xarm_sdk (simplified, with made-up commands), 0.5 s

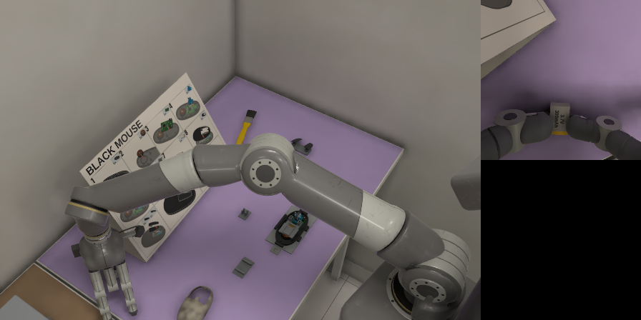R 655 399 9, 0 0 -100, -90 44 0, 10, tips 0 -19 158, 30 113 166, 0 15 160, -30 115 165. Base. Camera -78 694 1220, 47 -48 -74, -72 -70 0
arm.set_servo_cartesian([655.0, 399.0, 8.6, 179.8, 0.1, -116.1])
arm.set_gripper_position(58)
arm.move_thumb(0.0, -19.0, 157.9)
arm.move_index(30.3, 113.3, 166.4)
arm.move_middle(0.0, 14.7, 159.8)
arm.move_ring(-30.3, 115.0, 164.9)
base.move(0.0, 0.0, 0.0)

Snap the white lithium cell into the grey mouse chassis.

arm.set_servo_cartesian([654.7, 399.0, 19.5, 179.8, 0.2, -116.0])
arm.set_gripper_position(0)
arm.move_thumb(0.0, -14.2, 155.7)
arm.move_index(30.3, 108.1, 169.8)
arm.move_middle(0.0, 8.6, 155.9)
arm.move_ring(-30.3, 101.7, 173.5)
base.move(-0.1, 0.0, 0.0)
